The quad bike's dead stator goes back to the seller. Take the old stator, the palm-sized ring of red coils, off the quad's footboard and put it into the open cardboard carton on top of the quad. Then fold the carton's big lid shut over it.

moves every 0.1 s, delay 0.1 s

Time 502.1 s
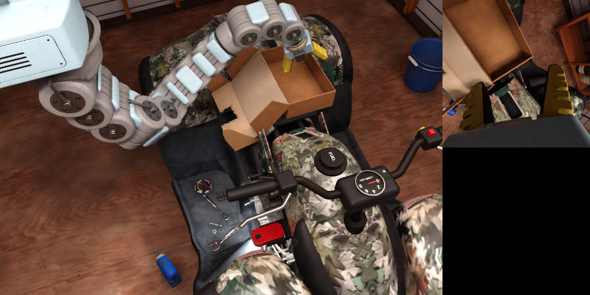C556 R551719483535590525593463503092e479680454

R460532524503503503500
R460530521503502502500
R459531518503501502500
R457531517503500502500
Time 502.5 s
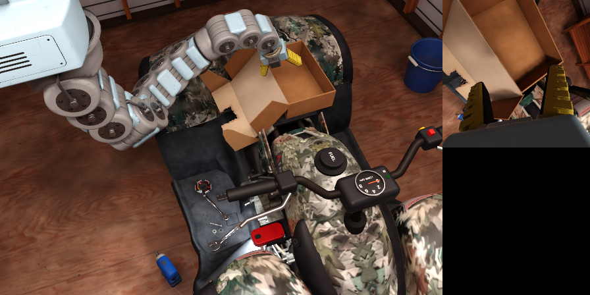C556 R533732492532590529595468498092e462688459

R457532514502500502500e463529502
R457533510502499502500e466536496
R457532507502499502500e464529493
R456533505502499502500e461520493
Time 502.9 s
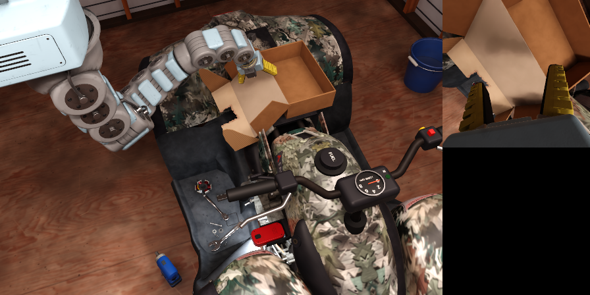C556 R514747497529590532596471498092e445700459

R456532504502499502500
R455534501501499503500e463521488
R457533499501499504500e467521485
R456534495500498505500
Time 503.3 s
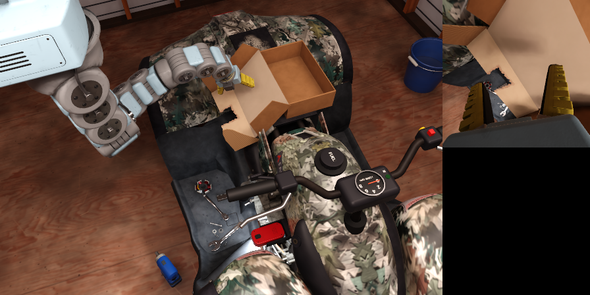C556 R494761497525591535597474498092e428709455

R457533494499498505500
R457534493499499506500
R458533492499499506500e475516483
R459535490498499505500e478520481
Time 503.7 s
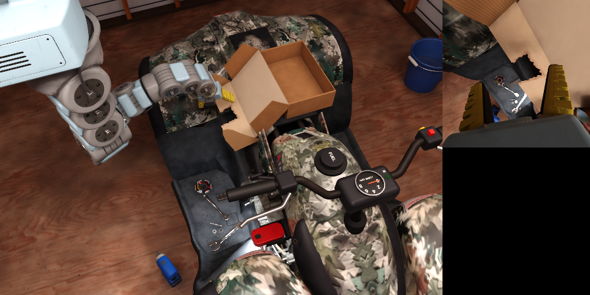C556 R475776494516592534598483500092e414715448

R462538488498498505500
R466540489498498505500
R469545489497499505500
R475547491497499504500
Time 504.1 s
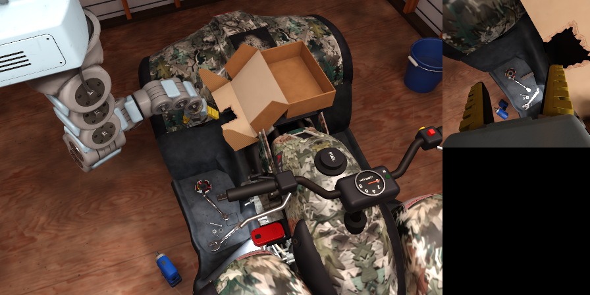C556 R459794488508595531599490503092e406723440

R485549492497499504500
R492551494497499504500
R497553495497499503500
R501552496497499503500
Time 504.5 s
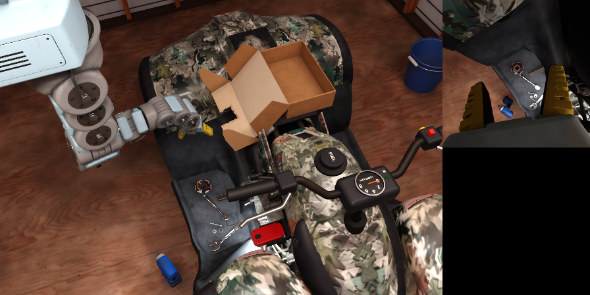C556 R453817485503597526600496505092e407733436

R504549498497499503500e532525494
R507544499498500502500e535524492
R505528497e524515494
R504508499500500500500e509506497
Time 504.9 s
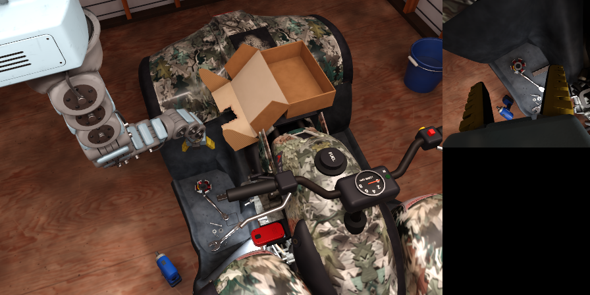C556 R454838484499598521600500506092e420744434

R500500500
R502499500500500500500
R502500500
R501502501
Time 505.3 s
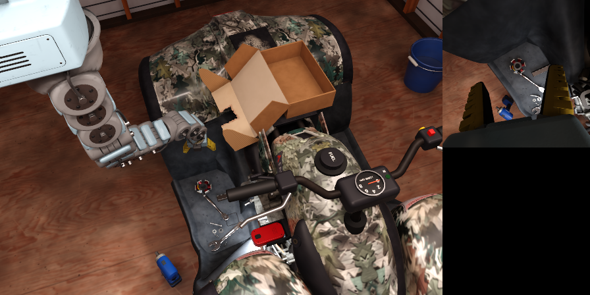C556 R454839484499598521600500506092e423746433

R500506500e500506500
R501510500e499511500
R500514500e499515500
R501518500e500518500
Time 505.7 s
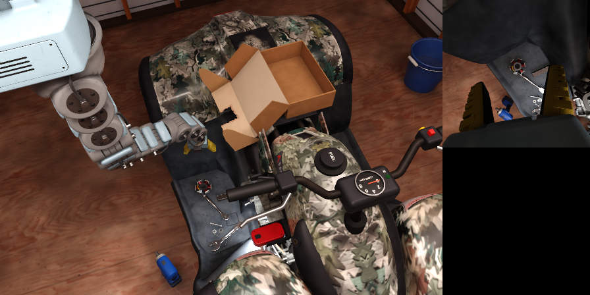C556 R454842484499598521600500506092e423748433

R500522500e502521500
R500525500e503522500
R500523500e502521500
R501520500e500520500
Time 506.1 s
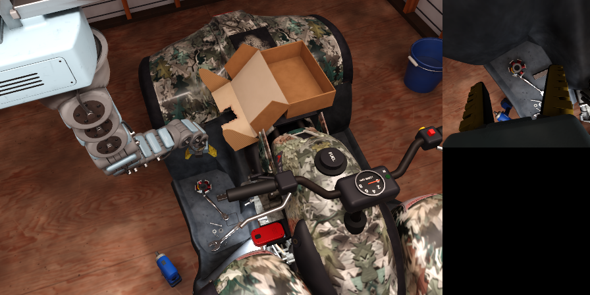C556 R454853484499598521600500506092e424757434

R500521500e500521500
R500521500e500521500
R500519500e499520500
R500520500e499520500
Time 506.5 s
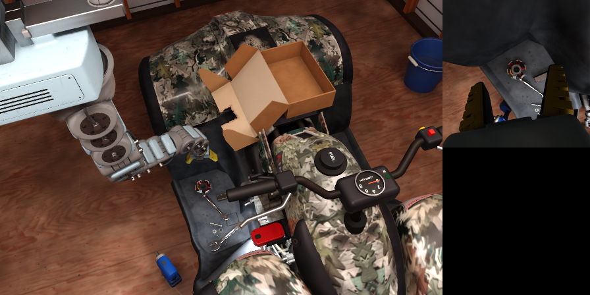C556 R455862484499598521600500506092e424766434

R500521500e500521500
R500520500e500521500
R500520500e500520500
R500520500e500520500
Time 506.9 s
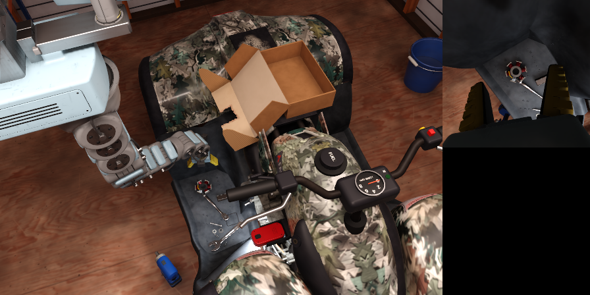C556 R454871484499598521600500506092e424775434

R500520500e500520500
R500519500e499520500
R500520500e500520500
R500519500e499520500
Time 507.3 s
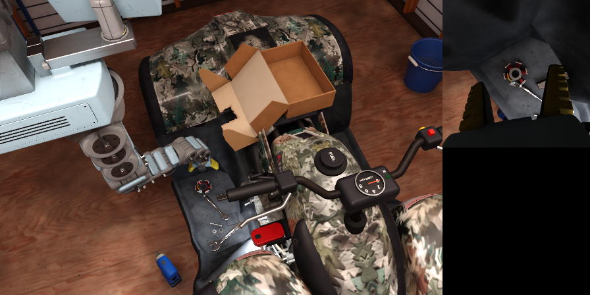C556 R454880484499598521600500506092e424784434

R500520500e500521500
R499521500e500521500
R500521500e500521500
R500520500e500521500
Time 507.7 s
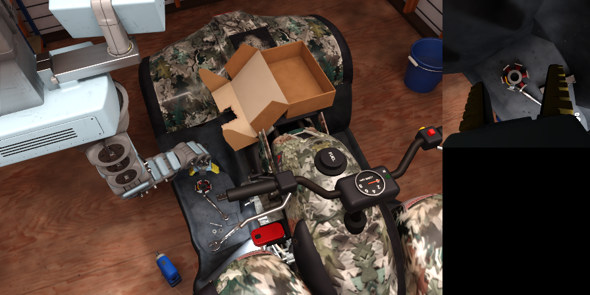C556 R454889484499598521600500506092e424793434

R500519500e500520500
R500519500e500519500
R500519500e500519500
R500518500e499519500
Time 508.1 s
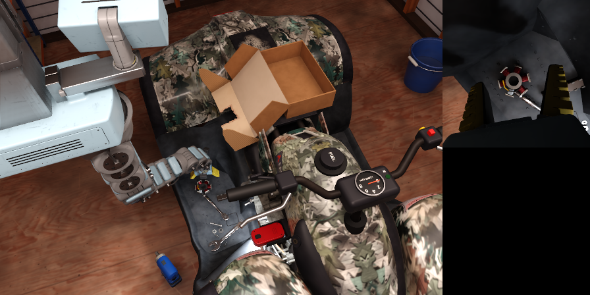C556 R454898484499598521600500506092e424802434

R500515500e497518500
R500511500e497515500
R501506500e498508500
hold
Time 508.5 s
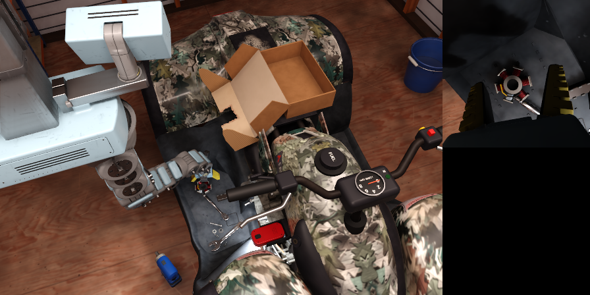C556 R454904484499598521600500506092e423810433

R500501500
hold
hold
hold
R493512503500500500484
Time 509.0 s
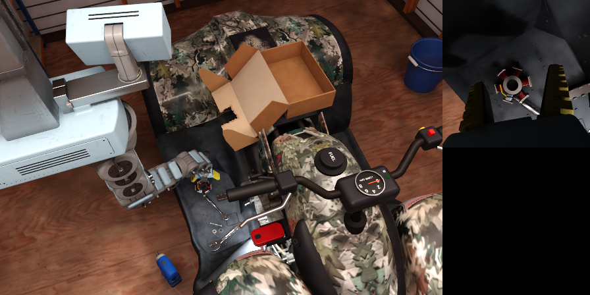C556 R454904484499598521600500506092e423810434

R488523507501500500500
R489525506
R494522503501501500500
R497519501
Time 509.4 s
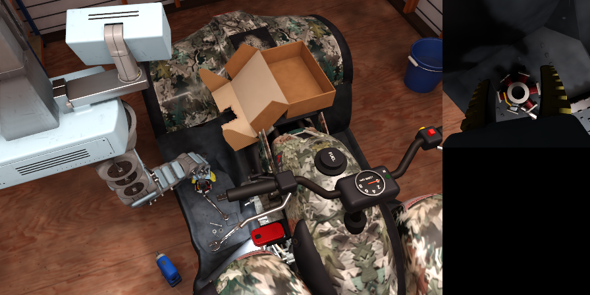C556 R451912486499598522600500506077e426812435

R499514501
R500507500
hold
R500502499
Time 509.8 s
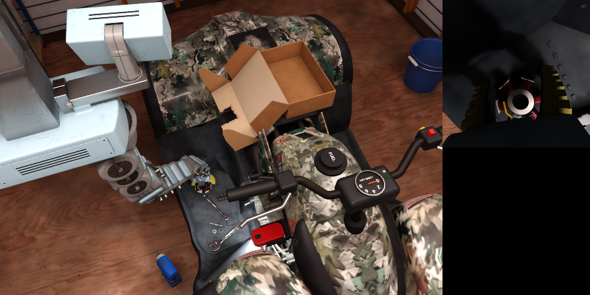C556 R450917486499597522600500505076e432813436

R500502499500500500490
R500502499500500500490
R500502499500500500490
R500502499500500500490
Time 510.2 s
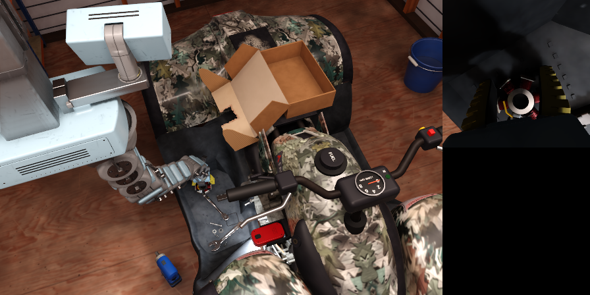C556 R450917486499597523600500505071e432813436

R500503499500500500479
hold
hold
hold
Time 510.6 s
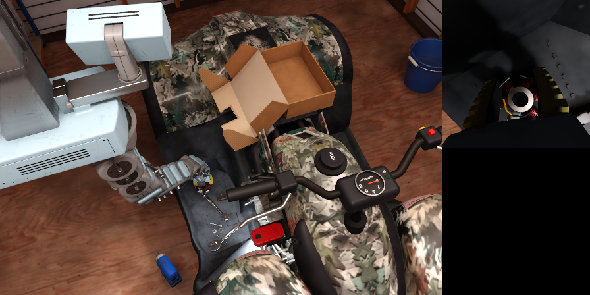C556 R450917486499597522600500505055e431813436

hold
R499504500500500500493
hold
hold
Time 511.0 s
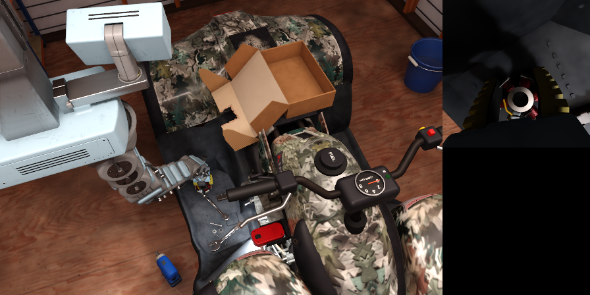C556 R450917486499597522600500505055e431813436

R499503499500500500504
R499499499e505496500
R499492500e505488501
R501482500e503481500
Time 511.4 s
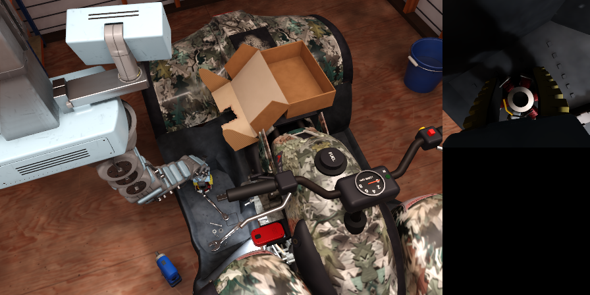C556 R450917486499598522600500505055e432813436

R502474501e496477499
R501472501501500500504e493477499
R499476500e496478499
R499478499e498479500
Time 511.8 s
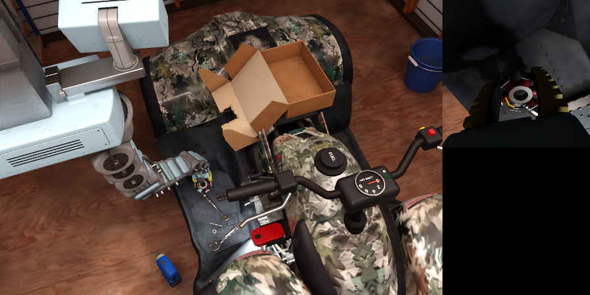C556 R450907486499597523600500505052e431804436

R499479500e499480500
R499480500e501480500
R499485500e507480502
R500492500e508487502
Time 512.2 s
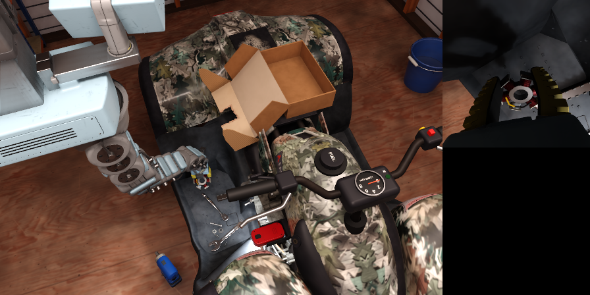C556 R450897486499597523600500505052e430794435

hold
hold
R500499500499500500500
hold
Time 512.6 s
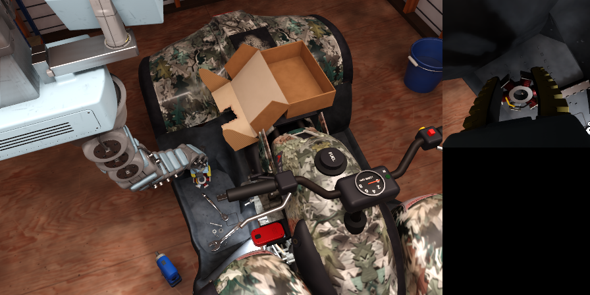C556 R450896486499597523600500505052e432791436

R501498501
R501490502501503499500
R501480503502506499500
R499475502503507498500
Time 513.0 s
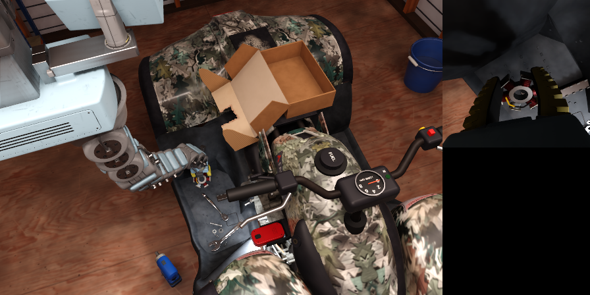C556 R451894486500597523600500503052e430791436

R501474502503508497500
R501469503503510498500
R502459507504512498500
R501453508504514499500
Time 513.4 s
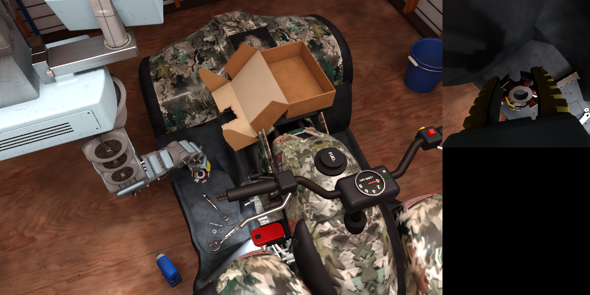C556 R451882487505596528600498491052e416788433

R502449508505515500500e471472510
R503447509505515501500
R504447510505514502500
R504448511505514503500
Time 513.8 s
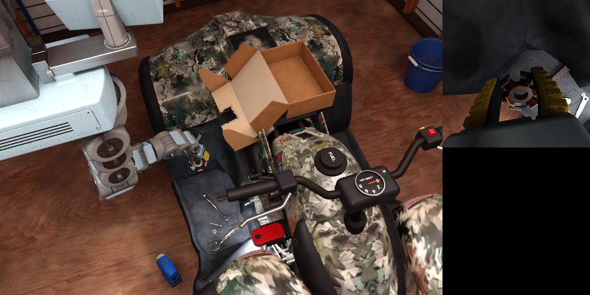C556 R451859491511594533595500469052e403776436

R506448511504515504500e492472510
R506448512503514505500e498481505
R507447512503514505500e501485505
R507448512502514506500e504486507
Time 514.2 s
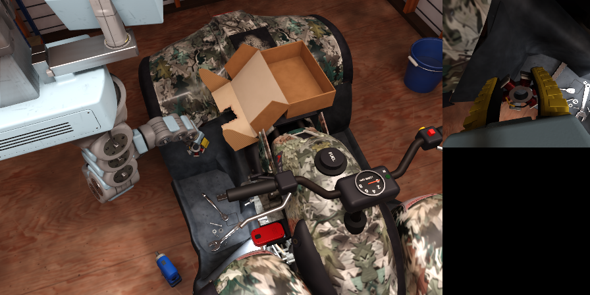C556 R453836495513592536586508450052e399765439

R509447514502515505500e507483514
R512447514502515505500e507476519
R514448513502515505500e509472524
R518450513502514505500e512471525
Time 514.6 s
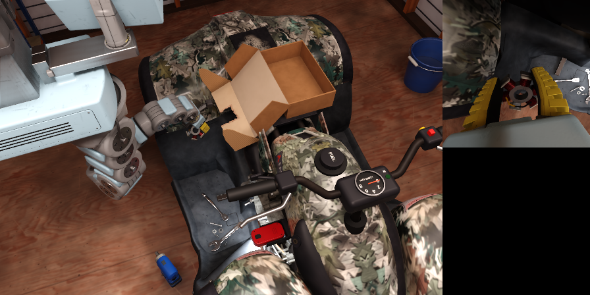C556 R457813500514592537572516433052e401756445

R522451512501512504500
R527454511500509502500
R533457511500506500500e526475525
R538461509499504499500e531476524
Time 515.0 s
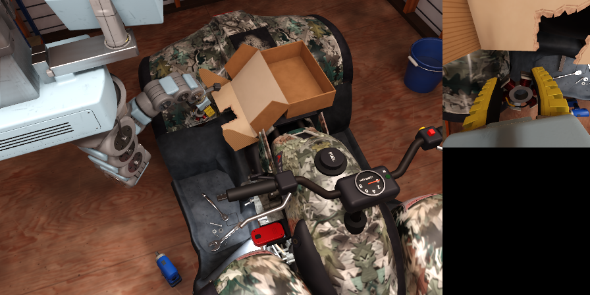C556 R466792506515592536558521421052e408745456

R541462509499502499500e537480521
R541464508499501498500e537478519
R540463507499501498500
R539462507499501498500e536471515
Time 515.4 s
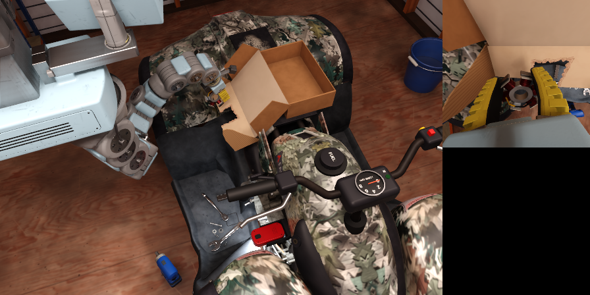C556 R483776510519592533555518419052e422735466

R540463505498501498500
R541463502497502497500
R541464500496502497500
R542464501497502497500
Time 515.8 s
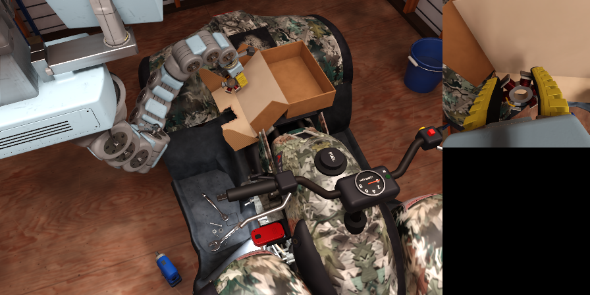C556 R501760513523593529554513417052e439724472

R543467500497501498500
R544469500497501499500
R547471500498501498500e552471488
R550476501498501498500e556475483
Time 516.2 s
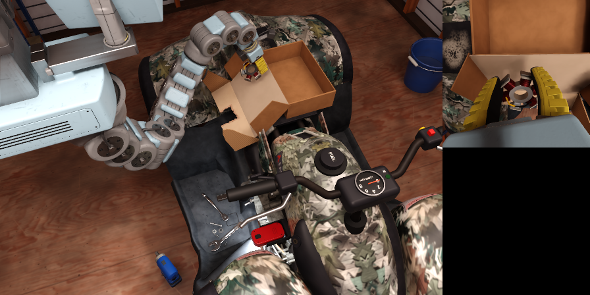C556 R520745514527593523552506415052e460713474

R549482502498501499500e560477482
R550489503499501499500
R548498504500500499500
R544503506500500500500
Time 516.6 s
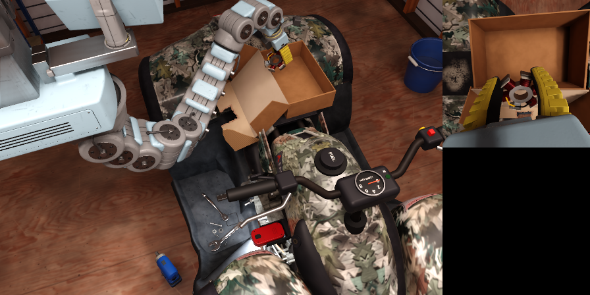C556 R542738515530594518550500414052e486702468

R528501505
R509498503
hold
hold
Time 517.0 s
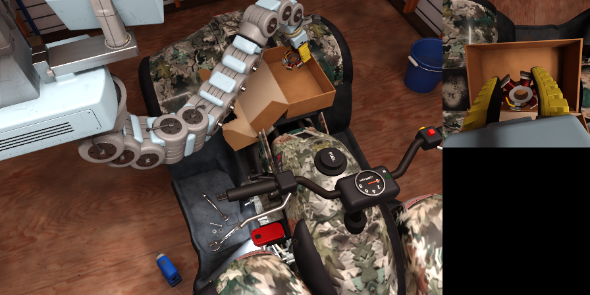C556 R555739517530594517550500413052e500696465

hold
hold
hold
R499499501
hold
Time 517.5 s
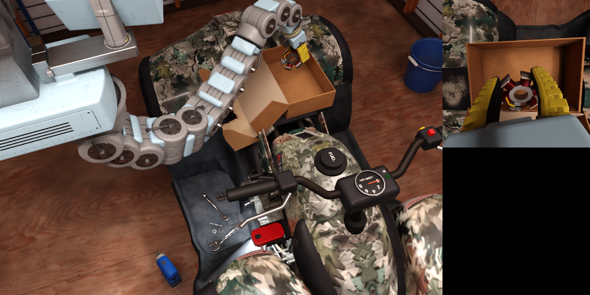C556 R554739517530594518550500414052e499697465

hold
hold
R498516496499501501500e499505493
R497532491e499512485
R495541489500501501500e497518483
